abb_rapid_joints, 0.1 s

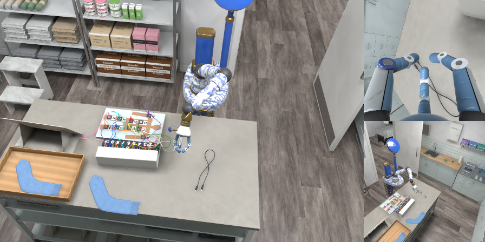R joints -38 53 -72 92 88 42 126, 724 -75 183, 69 -10 -72, -71 11 -70, 24, tips 0 -20 146, 17 9 146, -17 10 146. Torso joints 526. Base. Camera 1854 46 1796, -64 -6 -76, -12 99 1
MoveAbsJ [-38.5,53.3,-72.5,92.2,88.3,41.8,125.8], vmax, fine, tool0;
g_MoveTo 23.5;
Set_thumb [0.0,-19.9,146.4];
Set_index [17.1,9.5,146.3];
Set_middle [-17.2,10.0,146.4];
Set_torso [525.7];
Set_base [0.0,0.0,0.0];

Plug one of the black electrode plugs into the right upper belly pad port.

MoveAbsJ [-41.6,57.9,-71.7,87.8,88.1,39.5,133.1], vmax, fine, tool0;
g_MoveTo 23.3;
Set_thumb [0.0,-20.0,146.4];
Set_index [16.9,9.5,146.4];
Set_middle [-16.6,10.0,146.3];
Set_torso [524.1];
Set_base [0.0,0.1,0.0];
